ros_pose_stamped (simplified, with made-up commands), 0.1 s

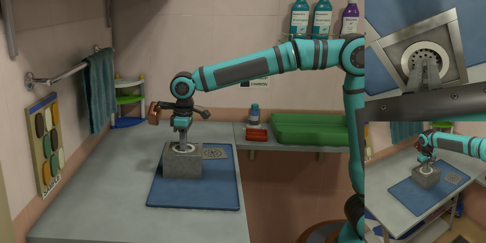R 736 -21 99, 0 0 -100, 13 99 0, 9. Camera 642 1144 607, 8 -94 -33, -100 -8 0
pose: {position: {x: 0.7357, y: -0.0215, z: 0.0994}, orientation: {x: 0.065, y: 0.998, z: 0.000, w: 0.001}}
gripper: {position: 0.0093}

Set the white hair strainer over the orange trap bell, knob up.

pose: {position: {x: 0.7356, y: -0.0218, z: 0.0896}, orientation: {x: 0.065, y: 0.998, z: 0.000, w: 0.001}}
gripper: {position: 0.0003}
